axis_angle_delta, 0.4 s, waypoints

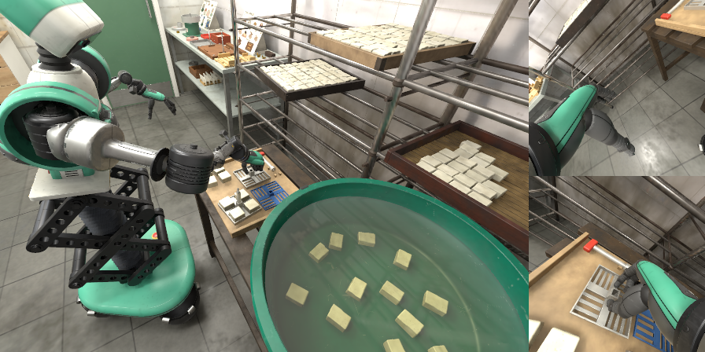R 569 -73 714, -3 17 -98, 99 14 0, 15, tips 15 26 124, 16 68 125, 6 43 74, -10 40 66, -22 39 60. L 289 404 813, 0 0 -100, -100 0 0, 96, tips 15 12 123, 21 -106 124, 4 -106 125, -13 -107 122, -28 -104 102. Base. Camera 271 -834 1390, 32 68 -66, 91 -42 0

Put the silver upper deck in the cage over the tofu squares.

right position: 0.0 0.0 0.0; gripper: 0.6; thumb: 0.0 0.6 0.0; index: 0.0 -0.8 0.0; middle: 0.0 0.0 0.0; ring: 0.0 0.0 0.0; little: 0.0 0.0 0.0
